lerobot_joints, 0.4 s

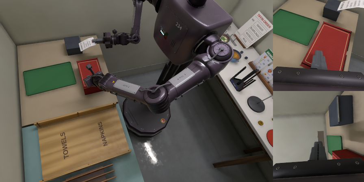R joints -27 56 -49 104 80 -15 -45, 358 -418 178, 89 -43 -16, -16 3 -99, 0. L joints 72 7 -112 71 -18 4 -108, 499 -179 150, 12 -70 -71, -99 -17 0, 0. Torso joints 892. Base. Camera 649 407 1077, -35 -35 -87, -85 50 15
{"right_j1.pos": -27.3, "right_j2.pos": 56.2, "right_j3.pos": -48.5, "right_j4.pos": 104.1, "right_j5.pos": 80.2, "right_j6.pos": -14.5, "right_j7.pos": -45.1, "right_grip.pos": 0, "left_j1.pos": 72.1, "left_j2.pos": 7.4, "left_j3.pos": -112.5, "left_j4.pos": 71.0, "left_j5.pos": -17.8, "left_j6.pos": 4.2, "left_j7.pos": -107.7, "left_grip.pos": 0, "t1.pos": 891.8, "forward.pos": 0.0, "left.pos": 0.0, "turn_left.pos": 0.0}

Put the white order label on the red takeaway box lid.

{"right_j1.pos": -22.1, "right_j2.pos": 35.8, "right_j3.pos": -43.4, "right_j4.pos": 98.8, "right_j5.pos": 72.2, "right_j6.pos": -7.4, "right_j7.pos": -59.1, "right_grip.pos": 0, "left_j1.pos": 72.0, "left_j2.pos": 7.2, "left_j3.pos": -112.5, "left_j4.pos": 70.9, "left_j5.pos": -17.9, "left_j6.pos": 4.2, "left_j7.pos": -107.7, "left_grip.pos": 0, "t1.pos": 891.4, "forward.pos": 0.2, "left.pos": -0.1, "turn_left.pos": 0.0}
